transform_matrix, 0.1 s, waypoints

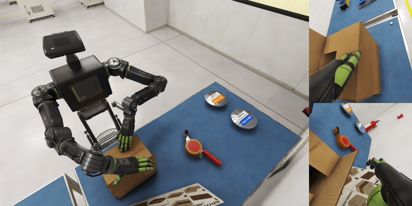R 678 -22 1121, 31 -1 -95, 12 99 2, 96, tips 15 -36 106, 21 130 107, 4 130 108, -12 131 105, -31 125 83. L 419 85 1011, -8 23 -97, -50 83 24, 32, tips 56 -104 74, 27 -144 96, 4 -159 95, -17 -145 98, -39 -120 89. Base. Camera 931 -65 1851, -55 37 -75, 58 81 -3
right matrix: -0.943 0.115 0.312 0.678 0.117 0.993 -0.012 -0.022 -0.311 0.025 -0.950 1.121; gripper: 0.096; thumb: 0.015 -0.036 0.106; index: 0.021 0.130 0.107; middle: 0.004 0.130 0.108; ring: -0.012 0.131 0.105; little: -0.031 0.125 0.083
left matrix: -0.862 -0.500 -0.076 0.419 -0.504 0.833 0.229 0.085 -0.052 0.236 -0.970 1.011; gripper: 0.032; thumb: 0.056 -0.104 0.074; index: 0.027 -0.144 0.096; middle: 0.004 -0.159 0.095; ring: -0.017 -0.145 0.098; little: -0.039 -0.120 0.089
base: 0.000 0.000 0.000

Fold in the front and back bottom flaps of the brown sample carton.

right matrix: -0.937 0.118 0.329 0.682 0.120 0.993 -0.015 -0.022 -0.329 0.025 -0.944 1.121; thumb: 0.015 -0.037 0.106; index: 0.021 0.130 0.106; middle: 0.004 0.131 0.108; ring: -0.013 0.132 0.104; little: -0.032 0.125 0.083
left matrix: -0.866 -0.486 -0.120 0.416 -0.498 0.818 0.288 0.088 -0.042 0.309 -0.950 1.000; gripper: 0.017; index: 0.028 -0.143 0.098; middle: 0.008 -0.146 0.110; ring: -0.018 -0.145 0.098; little: -0.040 -0.123 0.085
